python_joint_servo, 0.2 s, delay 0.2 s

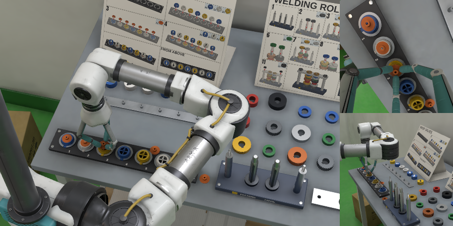R joints 92 18 -86 113 -91 95 -35, 359 58 46, -1 0 -100, 64 -77 0, 16, tips 0 -15 198, 12 7 198, -13 6 198. Torso joints 290. Base. Camera -313 -524 1468, 49 26 -83, 41 -91 -4
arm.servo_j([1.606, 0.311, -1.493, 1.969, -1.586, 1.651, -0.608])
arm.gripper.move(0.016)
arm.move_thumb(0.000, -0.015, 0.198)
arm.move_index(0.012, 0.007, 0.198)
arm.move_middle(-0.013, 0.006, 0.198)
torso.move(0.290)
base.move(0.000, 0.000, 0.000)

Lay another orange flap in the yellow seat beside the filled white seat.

arm.servo_j([1.593, 0.312, -1.504, 1.969, -1.603, 1.641, -0.609])
arm.gripper.move(0.001)
arm.move_thumb(0.000, -0.008, 0.196)
arm.move_index(0.003, 0.001, 0.194)
arm.move_middle(-0.002, 0.001, 0.194)
